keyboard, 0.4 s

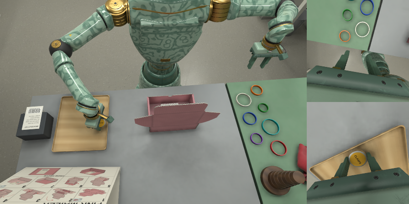R -247 892 328, 1 100 0, -18 0 -98, 51. L 497 728 561, 1 99 -12, -100 1 -5, 51. Base. Camera 911, 1 89 45, 100 -2 0

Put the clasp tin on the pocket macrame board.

R> r22 x10
